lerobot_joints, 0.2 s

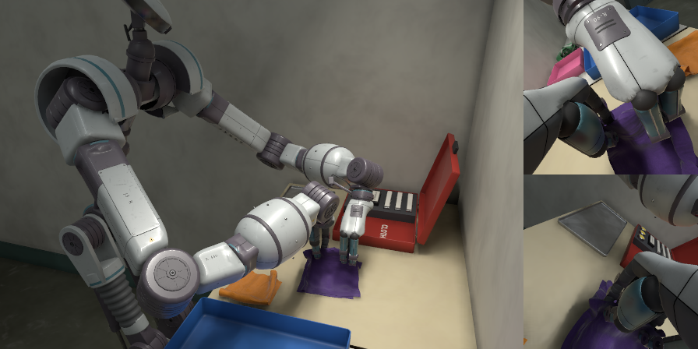R joints 65 28 -65 103 70 -66 -32, 580 84 75, 4 0 -100, -4 100 -1, 0, tips 21 51 151, 30 69 154, 6 68 153. L joints 58 34 -45 93 78 -76 -48, 668 89 75, -2 0 -100, -7 100 0, 0, tips 22 -52 151, 30 -71 153, 6 -70 153. Torso joints 512. Base. Camera 805 -1062 802, -31 87 -38, 94 33 0
{"right_j1.pos": 65.2, "right_j2.pos": 28.3, "right_j3.pos": -64.9, "right_j4.pos": 103.0, "right_j5.pos": 70.5, "right_j6.pos": -65.7, "right_j7.pos": -32.3, "right_grip.pos": 0, "right_thumb_x.pos": 21.3, "right_thumb_y.pos": 51.1, "right_thumb_z.pos": 151.1, "right_index_x.pos": 29.6, "right_index_y.pos": 69.5, "right_index_z.pos": 153.6, "right_middle_x.pos": 5.7, "right_middle_y.pos": 68.0, "right_middle_z.pos": 152.7, "left_j1.pos": 57.9, "left_j2.pos": 34.1, "left_j3.pos": -45.0, "left_j4.pos": 93.3, "left_j5.pos": 77.7, "left_j6.pos": -75.7, "left_j7.pos": -47.6, "left_grip.pos": 0, "left_thumb_x.pos": 21.9, "left_thumb_y.pos": -51.5, "left_thumb_z.pos": 151.2, "left_index_x.pos": 29.7, "left_index_y.pos": -70.7, "left_index_z.pos": 153.5, "left_middle_x.pos": 5.7, "left_middle_y.pos": -70.2, "left_middle_z.pos": 153.0, "t1.pos": 511.9, "forward.pos": 0.0, "left.pos": 0.0, "turn_left.pos": 0.0}

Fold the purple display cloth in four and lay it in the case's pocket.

{"right_j1.pos": 66.2, "right_j2.pos": 28.4, "right_j3.pos": -64.3, "right_j4.pos": 104.3, "right_j5.pos": 71.2, "right_j6.pos": -67.2, "right_j7.pos": -30.7, "right_grip.pos": 0, "right_thumb_x.pos": 23.5, "right_thumb_y.pos": 61.5, "right_thumb_z.pos": 147.4, "right_index_x.pos": 29.2, "right_index_y.pos": 60.7, "right_index_z.pos": 150.4, "right_middle_x.pos": 5.8, "right_middle_y.pos": 66.9, "right_middle_z.pos": 152.2, "left_j1.pos": 59.1, "left_j2.pos": 34.4, "left_j3.pos": -44.6, "left_j4.pos": 94.4, "left_j5.pos": 78.5, "left_j6.pos": -77.1, "left_j7.pos": -46.3, "left_grip.pos": 0, "left_thumb_x.pos": 23.0, "left_thumb_y.pos": -62.4, "left_thumb_z.pos": 147.1, "left_index_x.pos": 29.2, "left_index_y.pos": -62.5, "left_index_z.pos": 150.4, "left_middle_x.pos": 5.7, "left_middle_y.pos": -67.5, "left_middle_z.pos": 151.9, "t1.pos": 511.9, "forward.pos": 0.0, "left.pos": 0.0, "turn_left.pos": 0.0}
